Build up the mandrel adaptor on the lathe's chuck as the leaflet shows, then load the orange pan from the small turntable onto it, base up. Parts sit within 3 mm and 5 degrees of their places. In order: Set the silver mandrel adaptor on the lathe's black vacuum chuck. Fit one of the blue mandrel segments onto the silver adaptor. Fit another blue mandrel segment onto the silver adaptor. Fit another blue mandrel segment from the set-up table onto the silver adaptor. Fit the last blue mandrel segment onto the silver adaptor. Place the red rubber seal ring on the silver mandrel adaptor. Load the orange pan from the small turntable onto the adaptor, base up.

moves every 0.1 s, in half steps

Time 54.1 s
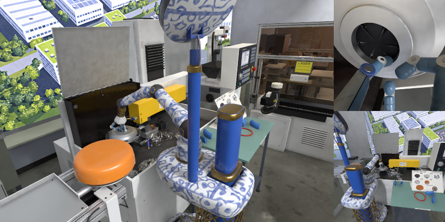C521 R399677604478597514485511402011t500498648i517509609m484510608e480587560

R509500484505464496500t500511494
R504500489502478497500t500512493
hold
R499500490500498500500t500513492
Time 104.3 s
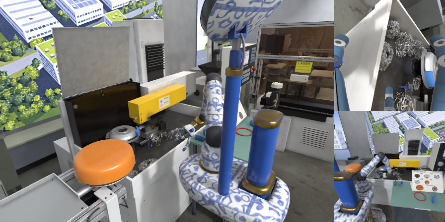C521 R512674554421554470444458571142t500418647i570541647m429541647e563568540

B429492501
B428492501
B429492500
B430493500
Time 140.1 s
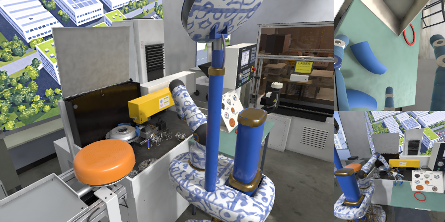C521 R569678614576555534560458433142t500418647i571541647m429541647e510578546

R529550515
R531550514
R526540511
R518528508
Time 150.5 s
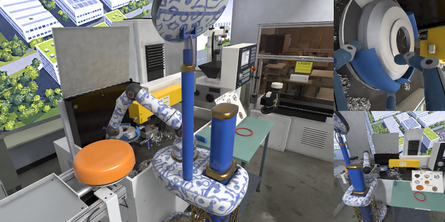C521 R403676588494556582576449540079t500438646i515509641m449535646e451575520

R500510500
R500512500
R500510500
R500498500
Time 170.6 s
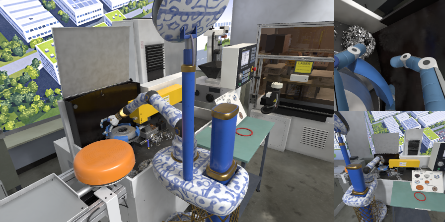C521 R365671609417555492464458583075t500447646i510505637m439539645e471599566

hold
hold
R501502498503502499500
R502504497508502498500
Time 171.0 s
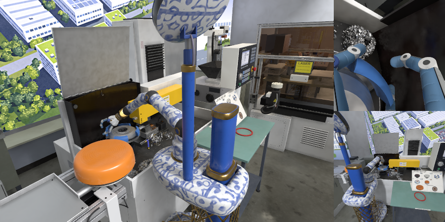C521 R365672608417555493465457583075t500447646i510505637m439539645e471599566

R502506492512502495500
R502506492515502495500
R502508492515502495500e507484500
R503508495509502496500
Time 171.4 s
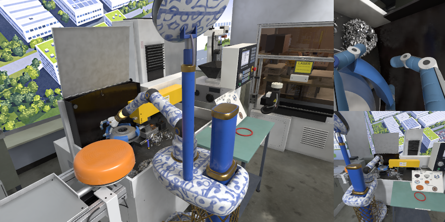C521 R366674607419558500464450579075t500447646i510505637m439539645e472595565

R503508499
R501510498
R501512498
R501510498
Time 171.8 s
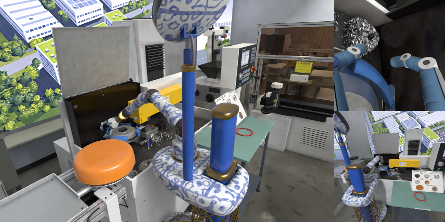C521 R366676607419558500464450579075t500447646i510505637m439539645e472596566

R500510500
R500510500
R500510500
R500498500
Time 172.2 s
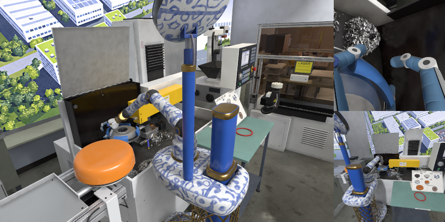C521 R366677607419558500464450579075t500448645i510505637m440540645e472597566

hold
hold
hold
hold
hold
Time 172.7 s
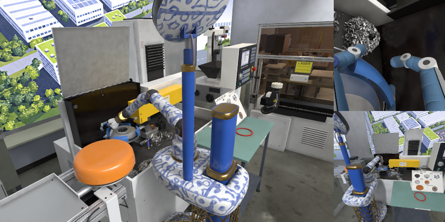C521 R366677607419558500464450579075t500448645i510505637m440540645e472597566

R499498497502498501500
R497496494502494501500
R498496492500494500500t500522497i501501501m532464500
R498498492498494499500
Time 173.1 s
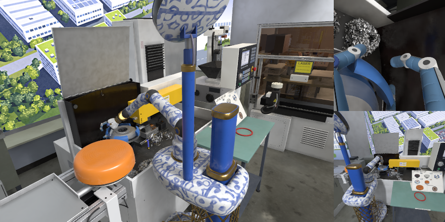C521 R366677606419558498462449577075t500448645i510505638m440540645e471597566

R498500499494496499500
R498504503489498498500
R500506504489500498500
R500508504489502498500
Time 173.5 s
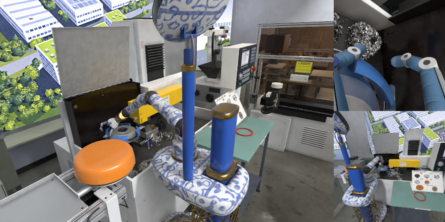C521 R365677606419559493460454580075t500448645i511506638m440540645e470599565

R500508507489502498500
R500504507491502499500t500521497m531464500
hold
hold
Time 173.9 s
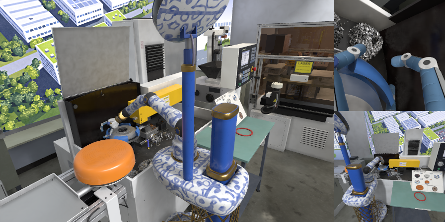C521 R366678607420559491461459583075t500447645i511506638m440540645e469602565

hold
R499500506499504502500
R499500513499510502500
R498502522500518500500
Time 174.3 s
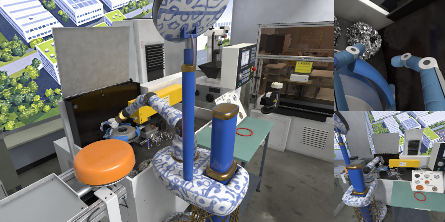C521 R365678608419558495466460585075t500445645i511506638m441539646e469601566

R499502530500522500500t500524498i499500500m530463500
R500502532500524500500t500526497i498499498m532462498
R501502533500524500500t500527497i497498498m533461498
R502502532500524500500t500528497
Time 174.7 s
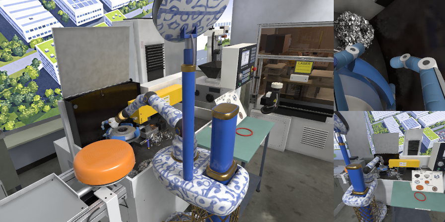C521 R365678615420559509481460590074t500445645i508505637m442539646e469600565

R504502533502524501500m533460497
R504502533502526501500
R506502534500526500500
R508502530500524500500t500527497i500500501m532460498e510500506
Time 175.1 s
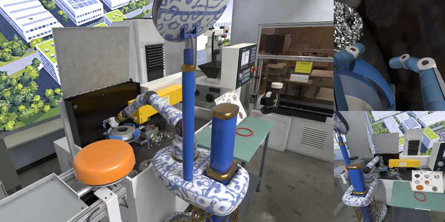C521 R366678622423559524498460592073t500445645i508504636m442539646e469599565

R508502530500524500500e513504510
R509502531500524500500
R512502530500524500500m530460498
R513504529500524500500
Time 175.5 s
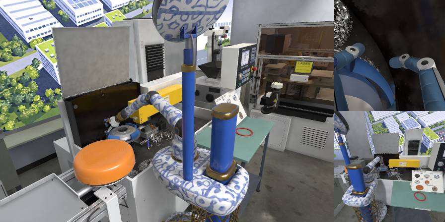C521 R369678628428559537514460591073t500445645i508504637m442539646e472600567

R515504530500526500500t500526497i501501500m529461498
R517502531500526500500
R516502528502524501500
R515502523502520501500
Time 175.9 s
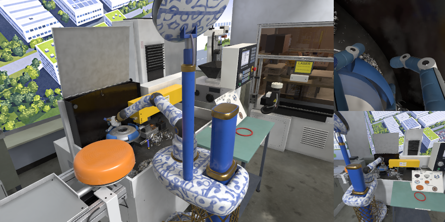C521 R372678634436559549529460587074t500445645i509505637m442539646e478604572

R511502516502514501500
R506502510500508500500t500527497i499499500m530459498
hold
R501502503
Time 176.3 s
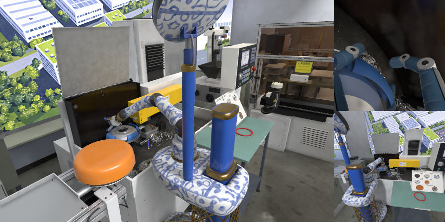C521 R373678635438559552534460585073t500445645i508504637m442539646e478605573

hold
Rt500526497i501500500m528460498
hold
R502500501
hold
Rt500520499m525471501
Rt500507500m508491502
Rt500499500m500500501
Ri501501500m499500501
Rt500499500i502501501m499499501
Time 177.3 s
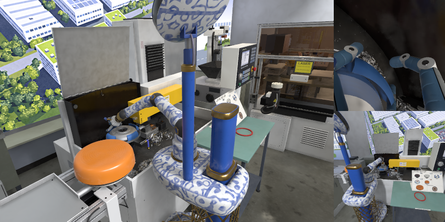C521 R373678635438559552534461585079t500442645i509505637m439542646e478605573

Rt500499500i503502501m499499501
Rt500496501i509505503m496500501
Rt500491501i522513507m490501500
Rt500484501i533519508m490500500
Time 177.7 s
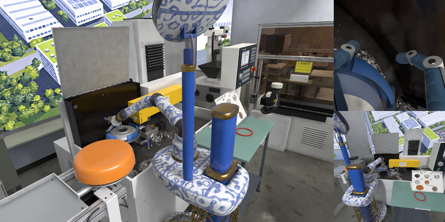C521 R373678636438559552534460585101t500434646i524514643m431543647e478605573

Ri533520505m495499500
Rt500498500i528516501m499498500
Rt500505501i518511500
Rt500506501m499498500
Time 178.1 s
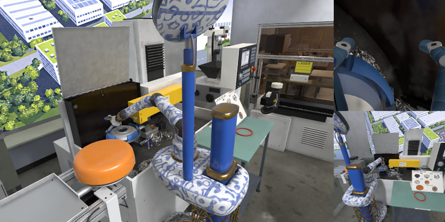C521 R373678636438559552534460585130t500429647i557533647m430542647e478605573

Rt500503500
Rm499498500
hold
hold
Rm499498500
hold
hold
Rm498497500
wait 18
Rm498497499
hold
hold
hold
R500500500
hold
Rm498498500
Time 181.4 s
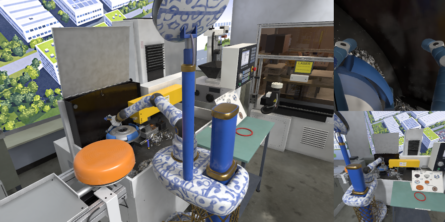C521 R373678636438559552533460585130t500431647i559534647m429541646e478605573

hold
hold
hold
Rm498498500
hold
hold
hold
Rm498498500
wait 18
Ri501501500m501500500
Rt500496501i504502500m501500500
Rt500492501i507504500m499500500
Rt500489500i509505500m499499500
Rt500491500i508504500
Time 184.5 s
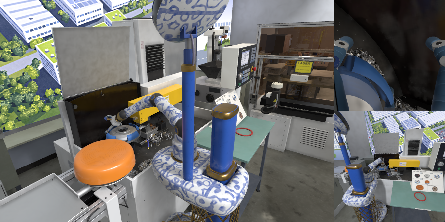C521 R373678635438559552533460585142t500423647i567539647m429542647e478605573

hold
Rt500499500
hold
hold
R500494500
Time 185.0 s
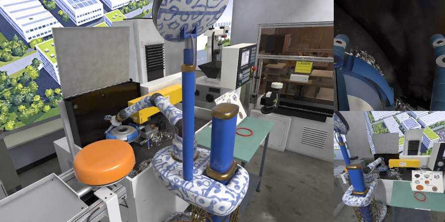C521 R373678636438559552534460585142t500418647i571541647m430542647e478605573

R500488500m499499500
R500478500
R501468498501502498500t500502500i497499500m502499500
R505456496t500508500i492496500m507496500
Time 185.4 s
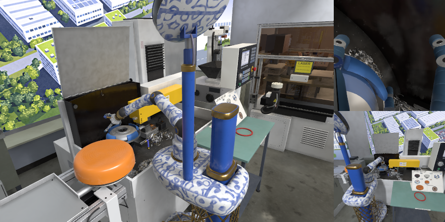C521 R373673635439559553534460585142t500420647i569540647m431540647e478602572

R507446492t500511500i490495500m510495500
R510442492t500510499i491495499m509495499e521460496
R510448492t500508499i492495499m509495499
R509462493t500506499i491495499m509494499
